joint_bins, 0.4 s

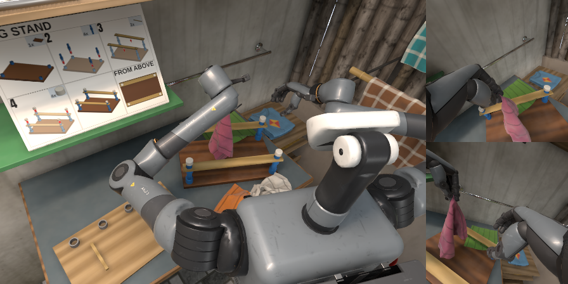R joints 67 101 -62 139 62 -37 75, 546 -163 1130, 19 37 -91, 96 11 25, 46, tips 17 16 123, 26 78 125, 6 78 124, -15 78 121. L joints 56 41 -36 117 40 -89 75, 606 31 1139, 13 -34 -93, -99 -9 -11, 0, tips 15 -41 124, 24 -51 125, 6 -46 124, -13 -47 121. Torso joints 654. Base. Camera -156 283 1730, 67 -20 -71, -23 -97 7

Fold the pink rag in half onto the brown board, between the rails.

108 137 121 129 118 151 155 122 128 128 128 128 128 128 128 128 128 128 128 128 149 130 117 123 129 108 113 1 128 128 128 128 128 128 128 128 128 128 128 128 128 128 128 128
